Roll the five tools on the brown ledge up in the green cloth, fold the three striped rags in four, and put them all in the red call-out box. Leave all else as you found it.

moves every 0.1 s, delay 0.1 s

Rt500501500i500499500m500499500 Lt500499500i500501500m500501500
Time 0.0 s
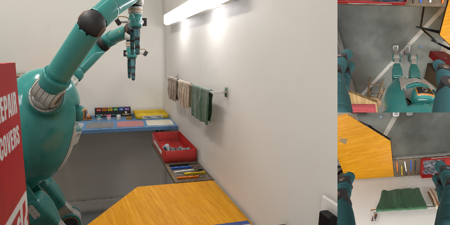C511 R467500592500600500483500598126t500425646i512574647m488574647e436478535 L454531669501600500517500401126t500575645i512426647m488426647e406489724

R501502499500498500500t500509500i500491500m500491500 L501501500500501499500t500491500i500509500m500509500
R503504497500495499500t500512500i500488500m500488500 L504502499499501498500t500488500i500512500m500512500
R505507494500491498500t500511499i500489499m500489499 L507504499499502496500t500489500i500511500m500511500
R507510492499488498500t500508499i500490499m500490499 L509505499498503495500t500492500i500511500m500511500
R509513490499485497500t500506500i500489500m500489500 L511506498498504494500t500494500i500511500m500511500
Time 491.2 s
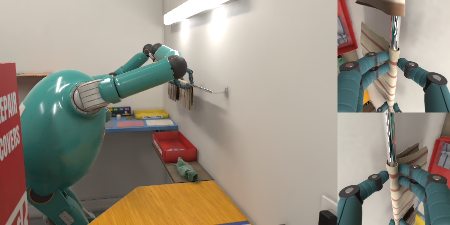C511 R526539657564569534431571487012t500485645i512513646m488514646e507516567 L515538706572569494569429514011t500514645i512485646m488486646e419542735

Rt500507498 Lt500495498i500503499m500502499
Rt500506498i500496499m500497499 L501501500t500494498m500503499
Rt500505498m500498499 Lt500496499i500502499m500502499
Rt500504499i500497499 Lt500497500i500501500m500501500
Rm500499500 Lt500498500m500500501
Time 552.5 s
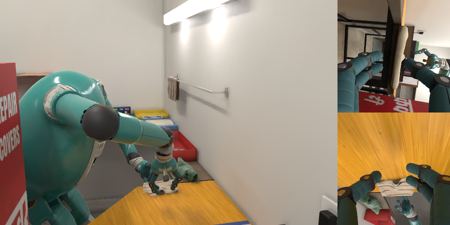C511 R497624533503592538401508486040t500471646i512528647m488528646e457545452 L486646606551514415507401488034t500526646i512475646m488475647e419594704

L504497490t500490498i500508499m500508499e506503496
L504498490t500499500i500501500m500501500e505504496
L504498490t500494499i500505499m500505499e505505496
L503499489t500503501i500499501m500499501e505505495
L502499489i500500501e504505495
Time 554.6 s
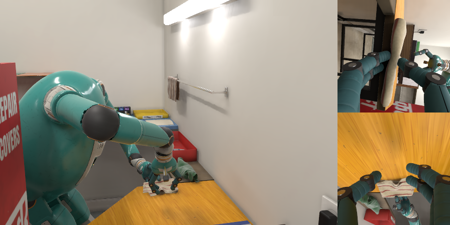C511 R497624533503592538401508486040t500471646i512528647m488528646e458546451 L489643595551515415507401487015t500514646i512488647m488475648e424599699

L501497499t500494500i500506500m500503499
Lt500494500i500506500m500503499
Lt500494499i500507499m500503499
Lt500495498i500505498m500505499
Lt500489494i500511495m500511497
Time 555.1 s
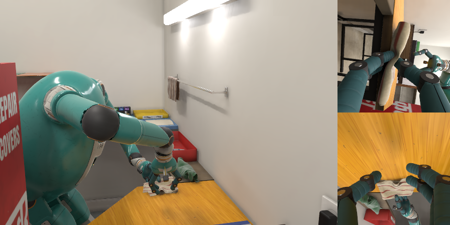C511 R497624533503592538401508486040t500471646i512528647m488528646e457546451 L489643595551515415507401487007t500507647i512493648m488473648e424599700

Lt500483490i500515492m500517495
Lt500482490i500517492m500518495
hold
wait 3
L500498501
L500498503
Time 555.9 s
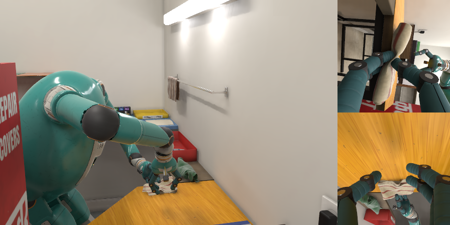C511 R497624533503592538401508486040t500471646i512528647m488528646e457546451 L489643595551515415507401487003t500504645i512492648m488474647e424599700

L499499504
L499499505499500500500
L499499505
L498502505500500500500t500487493i500516493m500506498
Lt500491496i500512495m500499500
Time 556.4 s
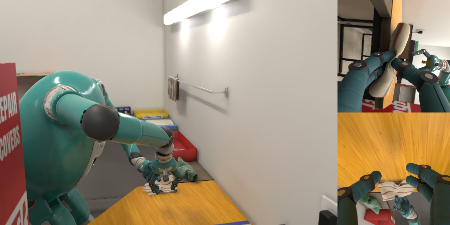C511 R497624533503592538401508487040t500471646i512528647m488528646e457546451 L489642596551513415507401488000t500504645i512492648m488486644e424598701

Lt500493497i500511496m500497501
hold
hold
hold
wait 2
L500497500501500501500
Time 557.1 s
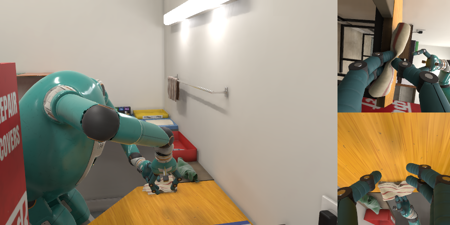C511 R497624533503592538401508486040t500471646i512528647m488528646e458546451 L489642597551513415507401488000t500504645i512492648m488484645e424597701

L500493500503500501500
L500489500504500501500
L501485499506500501500
L501482498507500501500
L501480498507500502500
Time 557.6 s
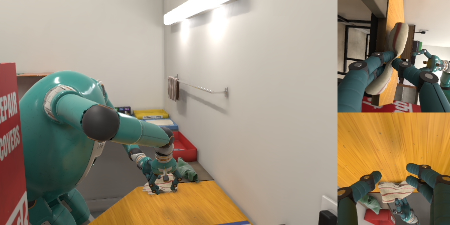C511 R497624533503592538401508486040t500471646i512528647m488528646e458546451 L489638597551520416508402482000t500504645i512492648m488484645e421596703

L502477497507500502500
L503476495508500501500
L503477495508500501500
L503477496507500501500
L503478499507500501500
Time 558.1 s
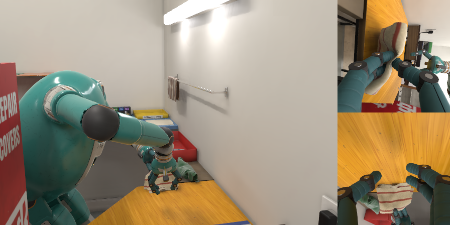C511 R497624533503592538401508487040t500471646i512528647m488528646e457546451 L490626595550533420511406468000t500504645i512492648m488483645e416599701

L503480501506500501500e511495502
L503482505505500501500e512489507
L503483510504500501500e509485510
L503483515503500501500e506480513
L503484518503501501500
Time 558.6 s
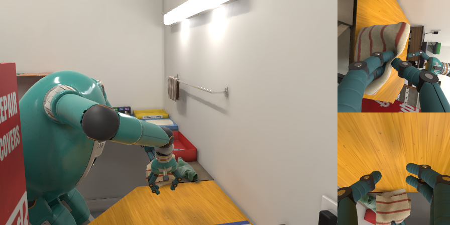C511 R497624533503592538401508486040t500471646i512528647m488528646e458546451 L491616597550542424513410458000t500504645i512492648m488483645e420596703

L502487519503501500500
L502489519503500500500
L501492517
L501494513501500500500
L501497507501500500500
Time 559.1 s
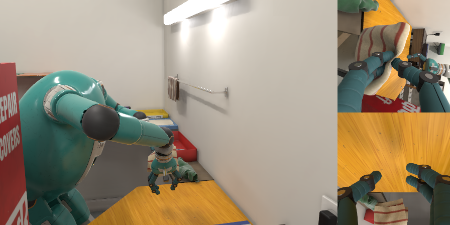C511 R497624533503592538401508486040t500471646i512528647m488528646e457545452 L492609607549547426513413453000t500504645i512492648m488483645e421582711

hold
hold
hold
hold
hold
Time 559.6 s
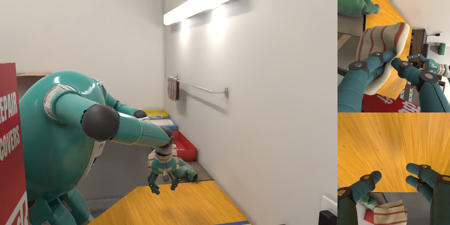C511 R497624533503592538401508486040t500471646i512528647m488528646e457545452 L493608609549547427513413453000t500504645i512492648m488483645e421579713

hold
hold
hold
hold
hold
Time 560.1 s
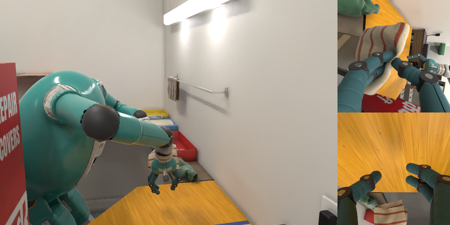C511 R497624533503592538401508486040t500471646i512528647m488528646e457545452 L493608609549547427513413453000t500504645i512492648m488483645e421579713

hold
hold
L500500501
L500498505
L500495509
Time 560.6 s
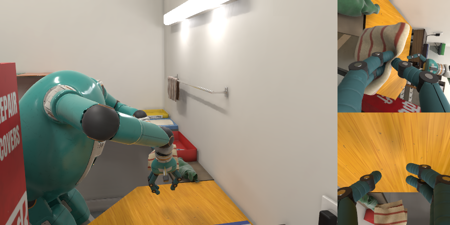C511 R497624533503592538401508487040t500471646i512528647m488528646e457545452 L493608609549547427513413453000t500504645i512492648m488483645e421579713

L501491515
L501489519
L502488523
L502487524t500493497
L502490519500499500500
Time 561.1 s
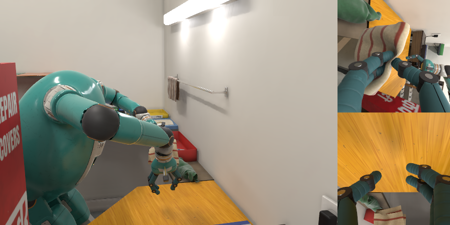C511 R497624533503592538401508486040t500471646i512528647m488528646e457545452 L493604617548548427513413452000t500504645i512492648m488483645e419562718

L502494512e506463500
L501497509e508465499
L502496509
L502497508
L502496510
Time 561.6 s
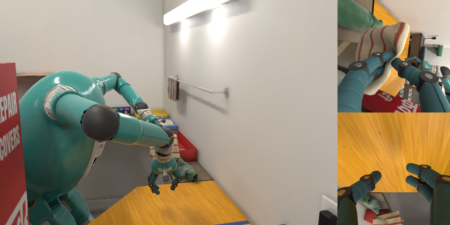C511 R497624533503592538401508487040t500471646i512528647m488528646e457546451 L494600625549548427514413453000t500504645i512492649m488483645e422539719

L501495514
L502493519
L503494522
L502496524
L503497527e492484497
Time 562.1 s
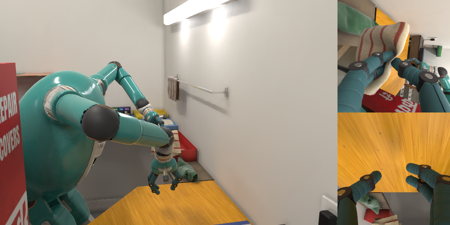C511 R497624533503592538401508487040t500471646i512528647m488528646e457546451 L495597633549548427514413453000t500504645i512492649m488483645e423524716

L504497529501500500500e492487497
L505496529
L504499530501500501500
L505497530
L506497531501500500500
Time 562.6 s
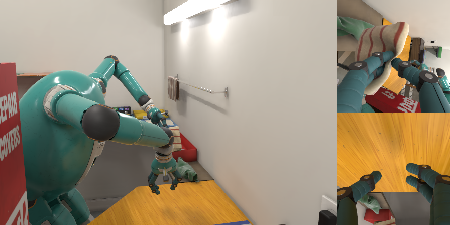C511 R497624533503592538401508486040t500471646i512528647m488528646e458546452 L497596649549549427514414452000t500504645i512492649m488483645e419516714

L507498530
L509499528501500500500
L510499526
L511499523501500500500
L512501520502500500500
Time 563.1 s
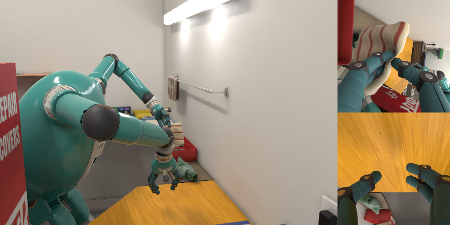C511 R497624533503592538401508486040t500471646i512528647m488528646e457545452 L501594665548550428514414450000t500504645i512492649m488483645e419514713

L514502517502500500500
L515502513502500500500
L512504510503499500500
L510505507503499500500
L509504506
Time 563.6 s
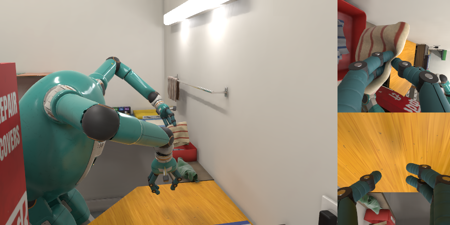C511 R497624533503592538401508487040t500471646i512528647m488528646e457545452 L508596673548553430514417447000t500504645i512492649m488483645e422519714

L509504506502500501500
L510504506
L511504504502499500500
hold
L502501501
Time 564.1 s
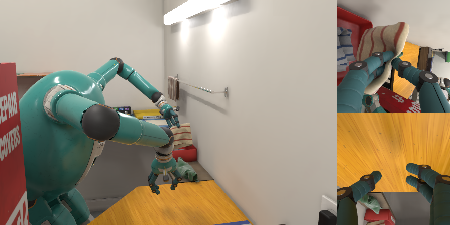C511 R497624533503592538401508486040t500471646i512528647m488528646e458545452 L514598676548556432515418444000t500504645i512492649m488483645e426520713

L500500500
hold
hold
hold
hold
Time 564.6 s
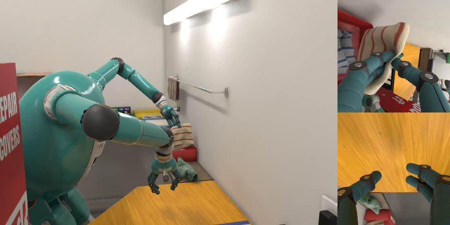C511 R497624533503592538401508486040t500471646i512528647m488528646e457545452 L514598676548556432515419444000t500504645i512492649m488483645e427520713

hold
hold
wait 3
L500503498501501500500
L500506497502501501500
L500509496503500501500
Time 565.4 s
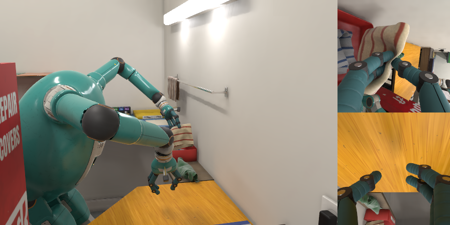C511 R497624533503592538401508487040t500471646i512528647m488528646e457545452 L514599675548556433515419443000t500504645i512492649m488483645e428519713

L500510496504500500500e510494494
L499512496505500501500e513492492
L499513497505500501500e514494492
L499514498505500501500e512496493
L499514499505500501500e511497494
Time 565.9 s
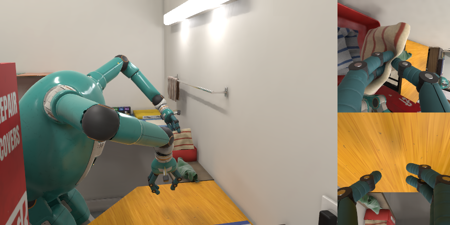C511 R497624533503592538401508486040t500471646i512528647m488528646e457545452 L514606673547562437516424437000t500504645i512492649m488483645e433516709

L500513500505501501500e510497494
L500511502505501501500e510498494
L499512506504500501500e510499494
L499510509504500500500e508498495
L498510511504500500500e506500497
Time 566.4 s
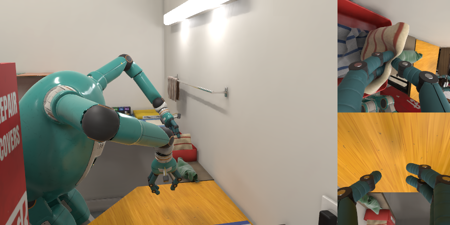C511 R497624533503592538401508487040t500471646i512528647m488528646e458546451 L513613675545568442517430431000t500504645i512492649m488483645e439515706

L498510511504500501500
L498511511503500501500
L498509511502500500500
L498509512502499500500
L498508512503500500500
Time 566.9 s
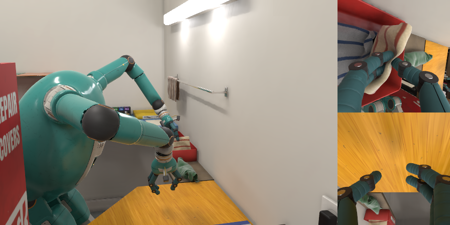C511 R497624533503592538401508486040t500471646i512528647m488528646e457546452 L512618681545571446517434427000t500504645i512492649m488483645e442516705

L498508511503500501500
L498509511502500501500
L498509511502500500500
L498509511502500500500
L498509511
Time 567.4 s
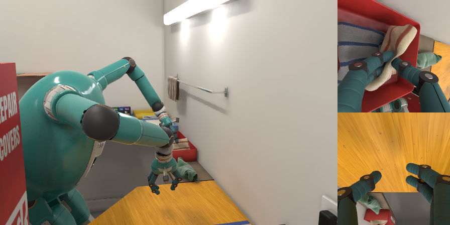C511 R497624533503592538401508486040t500471646i512528647m488528646e457545452 L511623687544574449518437424000t500504645i512492649m488483645e443519705

L498510511
L498511510e508507497
L498511509e509508497
L499510509e506507498
L499508508
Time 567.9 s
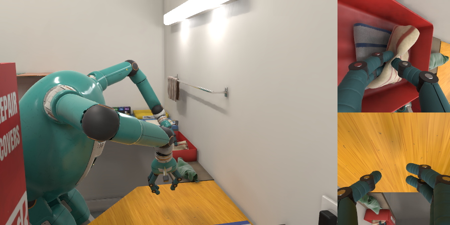C511 R497624533503592538401508487040t500471646i512528647m488528646e457546452 L510629693544574450518438424000t500504645i512492649m488483645e447523704

L499507506
L499505504
L500503502
L500501501
hold
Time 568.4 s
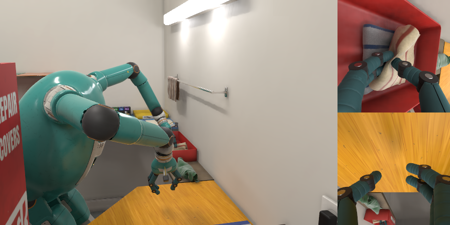C511 R497624533503592538401508486040t500471646i512528647m488528646e457545452 L510632695544574450518438424000t500504645i512492649m488483645e448526704

hold
L500500500500499500500
L500500500500497501500
L500500501499495501500
L499501502498494501500
L499502502498493502500
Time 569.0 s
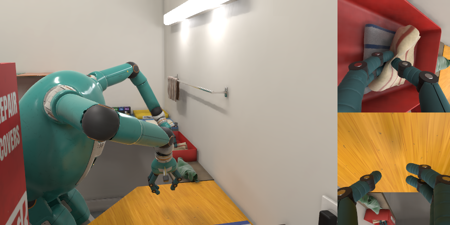C511 R497624533503592538401508487040t500471646i512528647m488528646e457546451 L510632696546574451523437426000t500504645i512492649m488483645e448525704

L499502501498493502500
L500501501498493502500
L500501501498493502500
L499501501498492502500
L499501502498492502500
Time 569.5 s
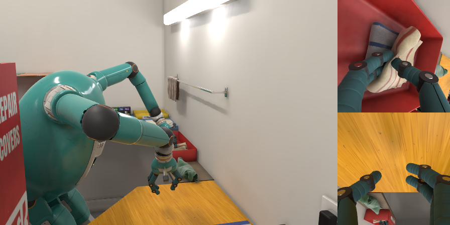C511 R497624533503592538401508486040t500471646i512528647m488528646e458546451 L510632696549574455535435432000t500504645i512492649m488483645e446525705

L500501502498493501500
L500501501499494501500
L500501500499495501500
L500500501499497501500
hold
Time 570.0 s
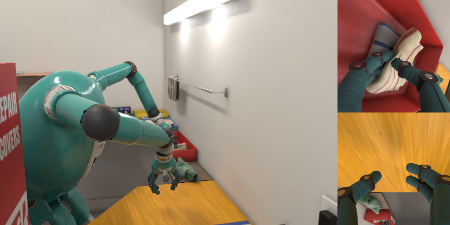C511 R497624533503592538401508486040t500471646i512528647m488528646e457546452 L510633697553574459544435438000t500504645i512492649m488483645e445525706

L500500500500499500500
hold
hold
Li500511496
L501499499500501500500t500498498i500506496
Lt500508500i500497498m500499501
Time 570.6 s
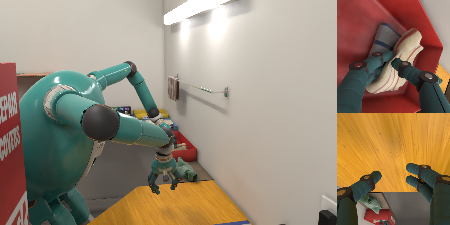C511 R497624533503592538401508486040t500471646i512528647m488528646e457546452 L510633697553574459545435439000t500504645i512492649m488483645e444525706

L500499499t500514500i500491498
L500499499t500514501i500490499m500499501
hold
L500499500t500503500
L500498499
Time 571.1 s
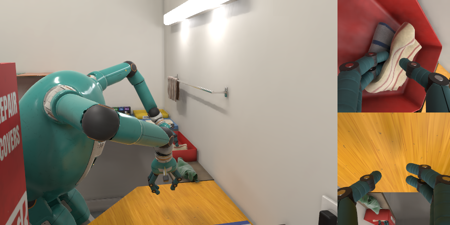C511 R497624533503592538401508486040t500471646i512528647m488528646e457546452 L510632697553574459544435439019t500519646i512483646m488482646e444524706

hold
L500500500
hold
hold
L500500503
L499499505501500500500
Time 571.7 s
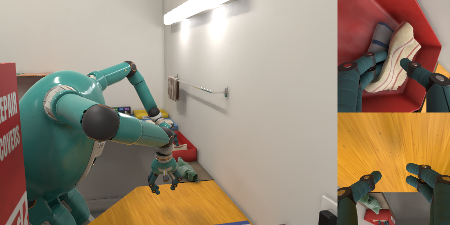C511 R497624533503592538401508486040t500471646i512528647m488528646e457546452 L510632697553574459544435439020t500519645i512482646m488482646e444524706

L497499508503500501500
L497498510504500501500
L497498510504500501500
L497496509504500501500
L496494508505500501500
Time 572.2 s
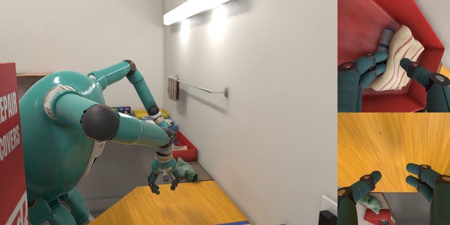C511 R497624533503592538401508486040t500471646i512528647m488528646e458546451 L509631701552577463545438435020t500519645i512482646m488482646e443522706

L496492507505500500500
L497488505504500500500
L498486504504500501500e492486499
L498486502504500501500e493486498
L497486501503500501500e496486496
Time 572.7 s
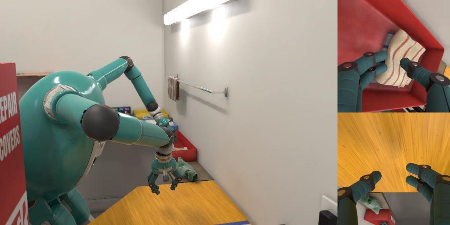C511 R497624533503592538401508486040t500471646i512528647m488528646e457546451 L507626705551580469546445430020t500519645i512482646m488482646e439517707

L497486499e497486495
L496488498e498487495
L496488498501500500500e497487495
L496488498e496487495
L495488497e497488494
